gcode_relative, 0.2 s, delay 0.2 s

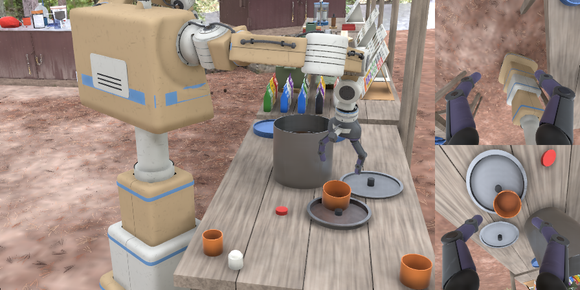R 311 -475 153, 13 14 -98, -16 98 12, 90, tips 0 -54 146, 0 53 147. L 389 278 254, 0 0 -100, 34 -94 0, 99, tips 0 58 146, 0 -57 147. Base. Camera -808 -1217 722, 62 70 -36, 74 -67 -3

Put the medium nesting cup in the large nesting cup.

T1 G91 G1 X1.5 Y0.8 Z-5.8 A0.3 B-0.3 C-0.2 S90.6
T2 G91 G1 X0.3 Y0.1 Z-0.1 A0.0 B0.0 C0.0 S99.0
